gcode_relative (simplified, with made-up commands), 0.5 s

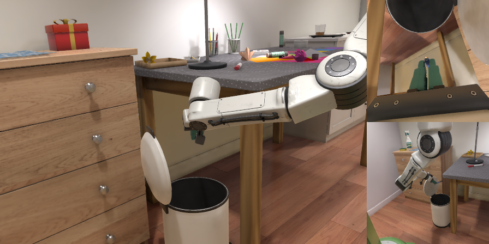R 575 512 588, 69 3 -72, -3 100 1, 10. Camera -389 649 919, 95 -10 -28, -12 -99 -5

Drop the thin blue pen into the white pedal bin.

G91 G1 X5.8 Y-10.9 Z-119.6 A-0.5 B1.9 C13.7 S0.4
